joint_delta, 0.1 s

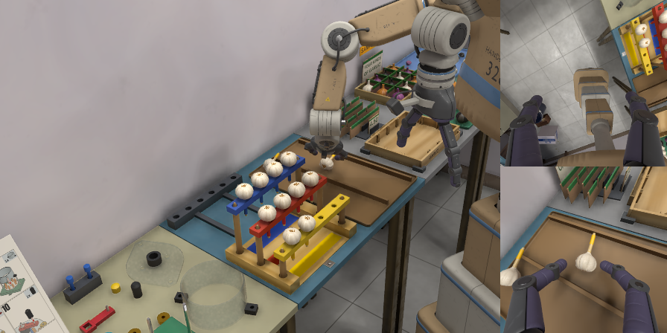R joints 77 27 -141 76 -74 -5 10, 262 -509 68, -32 -60 -74, -76 62 -17, 51, tips 0 -34 146, 0 33 146. L joints 133 0 -116 80 -73 46 -103, 399 92 429, 0 0 -100, 0 -100 0, 126, tips 0 75 146, 0 -74 147. Torso joints 632. Base. Camera 989 771 994, -29 -79 -54, -91 40 -8

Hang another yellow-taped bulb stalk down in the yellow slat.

R471494514465499488485501t500500500i500501500 L500499500499500500500500 B500500500
